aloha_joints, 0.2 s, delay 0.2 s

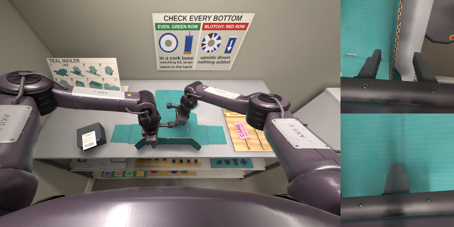R joints 70 14 -99 56 -60 9 40, 529 -32 17, -10 31 -95, 99 3 -10, 0. L joints 86 26 -112 104 -67 -10 78, 399 82 81, 0 0 -100, -100 -3 0, 55. Torso joints 825. Base. Head 0 54. Camera 128 0 705, 58 0 -82, 0 -100 0
[1.495, 0.460, -1.959, 1.820, -1.171, -0.171, 1.369, 0.50, 1.221, 0.253, -1.728, 0.975, -1.048, 0.156, 0.702, 0.00, 0.825, 0.000, 0.000, 0.000, -0.001, 0.951]

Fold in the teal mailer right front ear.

[1.497, 0.464, -1.965, 1.802, -1.163, -0.162, 1.321, 0.13, 1.248, 0.268, -1.720, 1.066, -1.099, 0.081, 0.779, 0.00, 0.824, 0.000, 0.000, 0.000, -0.001, 0.950]
